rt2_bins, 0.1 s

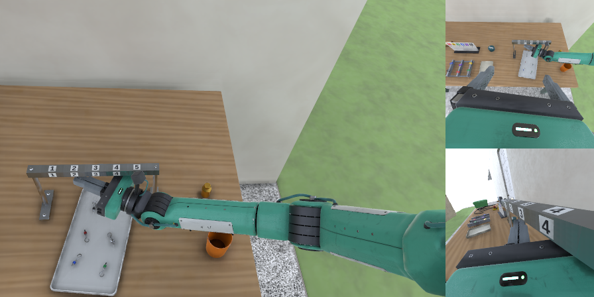R 775 -243 122, 96 25 9, 25 -97 1, 1. L 566 87 458, 49 -60 -63, -83 -54 -14, 110. Camera 327 65 902, 21 -61 -77, -85 -50 16

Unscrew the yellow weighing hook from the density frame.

0 128 129 129 128 127 108 255 128 128 128 128 128 128 0
